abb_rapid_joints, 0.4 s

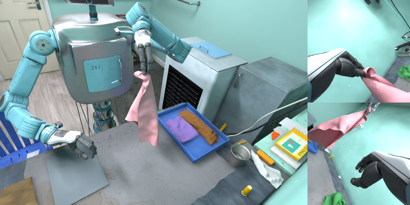R joints 15 39 -9 107 84 -34 -49, 537 -214 244, 60 38 -71, 46 56 69, 30, tips 15 24 124, 21 69 125, 4 69 125. L joints 91 17 -52 114 37 -101 51, 505 23 520, 47 -7 -88, -83 29 -47, 0, tips 15 -40 126, 22 -51 126, 4 -49 126. Torso joints 377. Base. Camera 945 -253 814, -62 46 -64, 53 84 9
T_ROB_R: MoveAbsJ [15.0,38.9,-9.3,107.0,83.7,-34.0,-49.0], vmax, fine, tool0;
T_ROB_R: g_MoveTo 30.1;
T_ROB_R: Set_thumb [14.8,24.3,124.1];
T_ROB_R: Set_index [20.7,69.5,125.0];
T_ROB_R: Set_middle [3.9,69.5,125.4];
T_ROB_L: MoveAbsJ [91.2,16.7,-51.6,113.8,36.9,-100.7,50.9], vmax, fine, tool0;
T_ROB_L: g_MoveTo 0.0;
T_ROB_L: Set_thumb [14.7,-39.6,126.1];
T_ROB_L: Set_index [22.2,-51.1,125.9];
T_ROB_L: Set_middle [3.9,-48.8,125.7];
Set_torso [376.8];
Set_base [0.0,0.0,0.0];

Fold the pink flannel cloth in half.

T_ROB_R: MoveAbsJ [14.4,34.2,-7.9,102.7,89.7,-33.8,-37.6], vmax, fine, tool0;
T_ROB_R: g_MoveTo 30.4;
T_ROB_R: Set_thumb [14.9,24.1,124.2];
T_ROB_R: Set_index [20.7,69.6,125.0];
T_ROB_R: Set_middle [3.9,69.6,125.4];
T_ROB_L: MoveAbsJ [96.3,13.0,-55.3,110.7,33.9,-109.2,58.1], vmax, fine, tool0;
T_ROB_L: Set_thumb [15.8,-57.9,120.1];
T_ROB_L: Set_index [20.1,-39.1,121.8];
T_ROB_L: Set_middle [4.6,-43.1,123.0];
